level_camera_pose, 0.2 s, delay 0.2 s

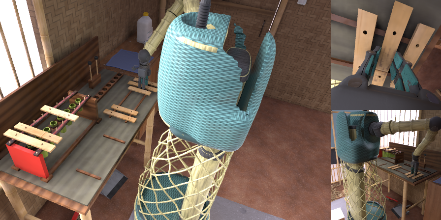R -56 1041 1519, 0 100 1, 33 -1 94, 36. Base. Camera 1084, 6 64 77, 99 -10 0
R486760630500600501533499594036 B500500500

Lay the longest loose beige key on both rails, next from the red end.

R486759630500600501533499594031
